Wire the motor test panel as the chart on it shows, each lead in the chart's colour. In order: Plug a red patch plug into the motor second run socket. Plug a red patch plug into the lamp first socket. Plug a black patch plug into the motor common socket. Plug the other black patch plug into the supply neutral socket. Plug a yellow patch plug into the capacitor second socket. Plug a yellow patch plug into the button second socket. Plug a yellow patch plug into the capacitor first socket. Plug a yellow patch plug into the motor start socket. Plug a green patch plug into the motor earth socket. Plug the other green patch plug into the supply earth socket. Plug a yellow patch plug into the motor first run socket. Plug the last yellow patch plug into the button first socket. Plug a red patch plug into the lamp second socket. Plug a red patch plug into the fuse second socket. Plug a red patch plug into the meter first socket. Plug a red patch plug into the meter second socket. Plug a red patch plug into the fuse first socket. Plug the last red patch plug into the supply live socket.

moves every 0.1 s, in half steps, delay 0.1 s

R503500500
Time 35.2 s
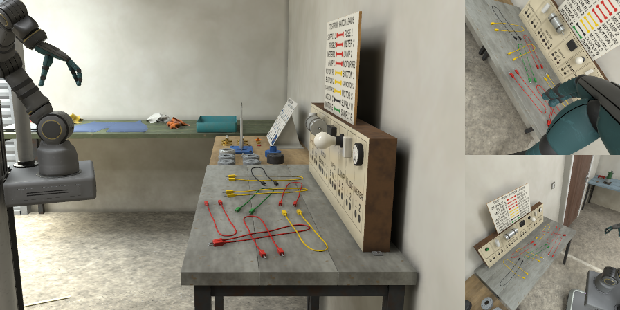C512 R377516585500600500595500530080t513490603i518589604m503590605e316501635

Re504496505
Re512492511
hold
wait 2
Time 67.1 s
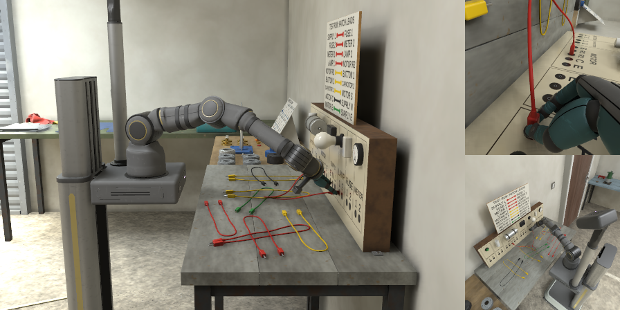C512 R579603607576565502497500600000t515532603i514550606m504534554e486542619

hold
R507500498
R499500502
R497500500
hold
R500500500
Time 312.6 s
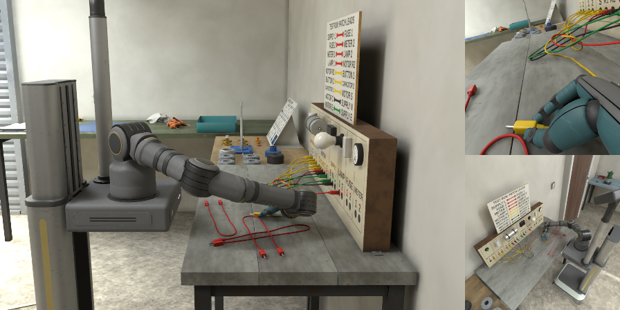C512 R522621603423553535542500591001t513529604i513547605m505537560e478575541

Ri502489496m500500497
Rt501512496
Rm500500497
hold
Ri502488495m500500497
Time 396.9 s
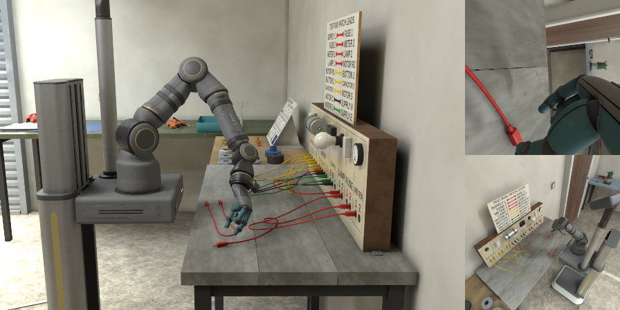C512 R498611548452585478541500409028t513511605i513568605m505536562e470513619

hold
R501500498
hold
hold
R502500497
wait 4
R495506496497498508500t500505500i500494500
R488512493492498517500i500490500
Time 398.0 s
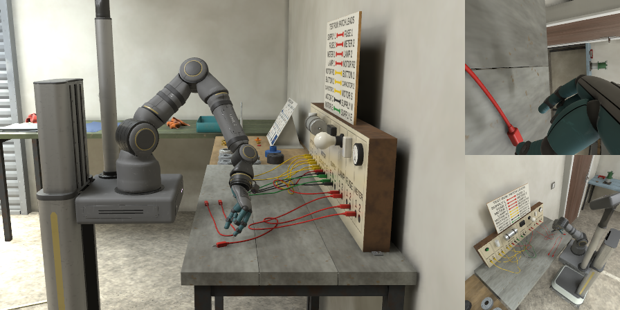C512 R498612548452585478541500409028t513512605i513567605m505536562e470513619

R483520492487496528500t500505500i500495500
R482524491485496534500t500504500i500495500
R485528494484496538500t500504500
R485532494484498538500t500504500
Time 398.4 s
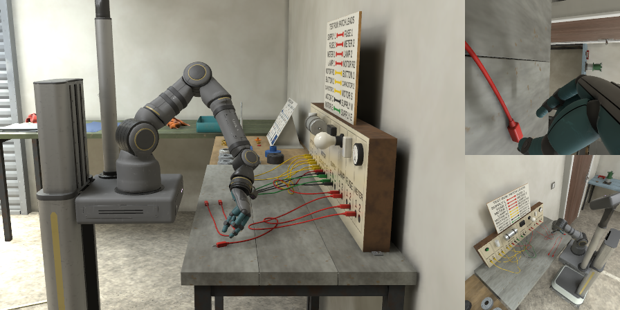C512 R495614546442576472542500409018t513517605i513559605m505536562e475519621

R488538493486498532500t500507498i501492498m500500499
R488540493489498522500t499502500i499499500m500501500
R491532496i499501500m500500501
Rm500500501
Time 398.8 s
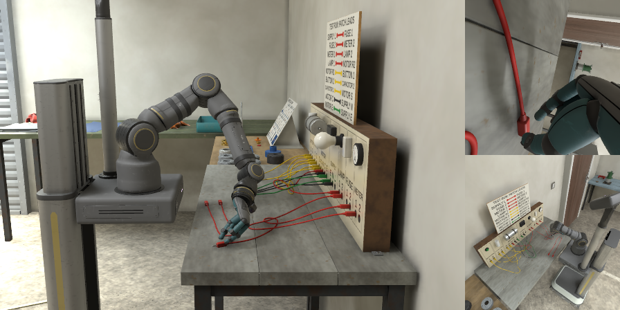C512 R493618545431565467543500410010t513522604i513554605m505537562e479526622

hold
hold
hold
hold
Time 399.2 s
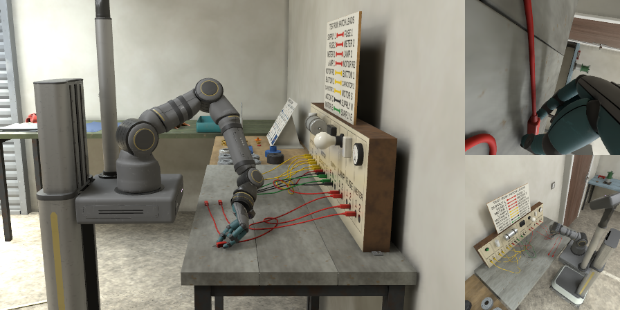C512 R492621545430563466544500410013t512521605i513557605m505537563e480529623

Rt500506500i500496500
hold
Rt500506500i500496500
Rt500506500i500496500
Rt500505500i500496500
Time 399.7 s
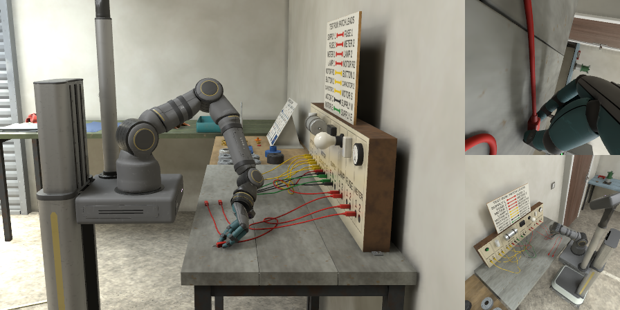C512 R492621545430563466544500410004t512528605i513552605m505537563e480529623

Rt500505500i500496500
Rt501506498i501495498
Rt502519492i503483493m500500498
Rt504529484i506473485m500500497
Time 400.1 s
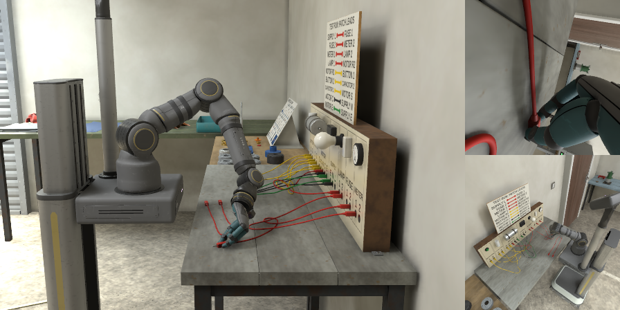C512 R492621545430563466544500410000t512531604i513550605m505537562e480529623

Rt505532482i507470482
Ri507469482m500500497
Rt505530483
Rm500500497
hold
